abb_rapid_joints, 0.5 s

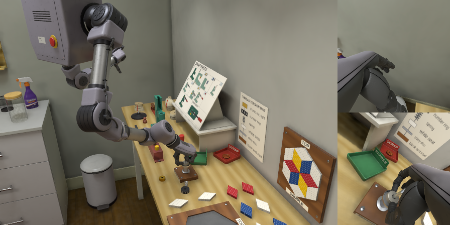R joints -39 16 98 -25 -34 66, 225 -408 59, 1 0 -100, 83 -56 0, 11, tips 15 27 108, 22 63 110, 5 44 63, -12 42 56, -28 40 51. L joints 17 5 91 -35 -87 92, 546 418 300, 38 6 -92, 2 -100 -5, 96, tips 15 12 123, 26 -105 124, 5 -106 125, -16 -106 122, -40 -102 103. Torso joints 678. Camera -637 -1060 779, 70 60 -40, 64 -77 -4
T_ROB_R: MoveAbsJ [-38.9,16.2,98.1,-25.2,-34.2,65.5], vmax, fine, tool0;
T_ROB_R: g_MoveTo 11.5;
T_ROB_R: Set_thumb [15.2,26.9,108.3];
T_ROB_R: Set_index [22.3,62.6,109.6];
T_ROB_R: Set_middle [5.0,44.2,63.0];
T_ROB_R: Set_ring [-11.7,42.2,56.0];
T_ROB_R: Set_little [-27.6,39.5,51.1];
T_ROB_L: MoveAbsJ [17.1,5.0,91.4,-35.3,-87.0,92.4], vmax, fine, tool0;
T_ROB_L: g_MoveTo 96.0;
T_ROB_L: Set_thumb [15.0,12.0,123.1];
T_ROB_L: Set_index [25.9,-105.4,124.4];
T_ROB_L: Set_middle [5.0,-106.2,125.3];
T_ROB_L: Set_ring [-16.1,-106.4,121.7];
T_ROB_L: Set_little [-39.7,-102.0,103.2];
Set_torso [677.9];

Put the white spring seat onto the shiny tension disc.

T_ROB_R: MoveAbsJ [-41.1,17.7,101.5,-24.3,-36.0,66.6], vmax, fine, tool0;
T_ROB_R: g_MoveTo 15.5;
T_ROB_R: Set_thumb [15.1,23.4,108.5];
T_ROB_R: Set_index [22.4,66.4,109.5];
T_ROB_R: Set_middle [5.0,44.3,63.0];
T_ROB_R: Set_ring [-11.6,42.3,55.9];
T_ROB_R: Set_little [-27.2,38.7,51.6];
